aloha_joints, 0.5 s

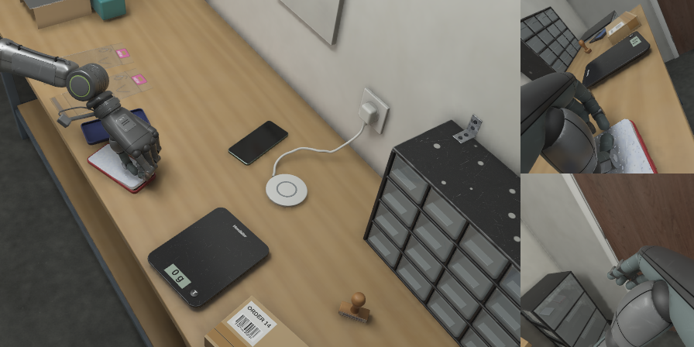R joints -6 66 97 87 -16 46, 618 -577 223, 58 68 -45, 79 -61 9, 114, tips 18 -13 147, 25 124 148, 5 125 149, -15 125 145, -33 123 122. L joints -12 54 104 76 -41 -31, 484 502 22, 20 -11 -97, -86 45 -23, 0, tips 20 -44 127, 22 -69 130, 8 -52 88, -12 -48 78, -25 -47 71. Torso joints 862. Camera 861 -404 1123, -7 66 -74, 98 17 7
[-0.214, 0.935, 1.815, 1.328, -0.711, -0.549, 0.00, 0.020, -0.044, 0.127, 0.022, -0.069, 0.130, 0.008, -0.052, 0.088, -0.012, -0.048, 0.078, -0.025, -0.047, 0.071, -0.104, 1.153, 1.690, 1.521, -0.275, 0.810, 1.00, 0.018, -0.013, 0.147, 0.025, 0.124, 0.148, 0.005, 0.125, 0.149, -0.015, 0.125, 0.145, -0.033, 0.123, 0.122, 0.862]

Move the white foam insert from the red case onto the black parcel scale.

[-0.216, 0.912, 1.770, 1.405, -0.672, -0.649, 0.00, 0.021, -0.043, 0.127, 0.022, -0.068, 0.129, 0.008, -0.051, 0.088, -0.012, -0.048, 0.078, -0.025, -0.047, 0.071, -0.104, 1.153, 1.690, 1.521, -0.275, 0.810, 1.00, 0.018, -0.013, 0.147, 0.025, 0.124, 0.148, 0.005, 0.125, 0.149, -0.015, 0.125, 0.145, -0.033, 0.123, 0.122, 0.862]
